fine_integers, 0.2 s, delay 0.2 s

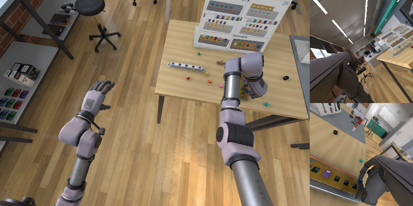R 612 -404 49, 0 0 -100, -30 -95 0, 4, tips 15 31 109, 21 54 110, 5 45 63, -12 43 55, -28 40 51. L 428 271 108, 63 -10 -77, -77 5 -63, 96, tips 15 12 123, 26 -105 124, 5 -106 125, -16 -106 122, -40 -102 103. Base. Camera 215 11 683, 36 7 -93, 20 -98 0
61170,-40432,4879,-31042,4738,-13,371,1549,3086,10885,2149,5429,11011,500,4486,6277,-1179,4291,5534,-2768,3985,5110,42780,27061,10765,-17769,19256,-7335,9600,1502,1199,12308,2592,-10545,12443,500,-10622,12529,-1612,-10634,12168,-3973,-10204,10318,0,0,0

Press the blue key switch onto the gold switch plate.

61159,-39911,4394,-31059,4692,-26,0,1731,4026,10526,2054,4482,10416,500,4491,6274,-1163,4255,5565,-2746,3992,5103,42753,27102,10777,-17767,19257,-7333,9600,1500,1194,12310,2592,-10540,12445,500,-10616,12531,-1611,-10633,12168,-3972,-10201,10319,1,-1,-1
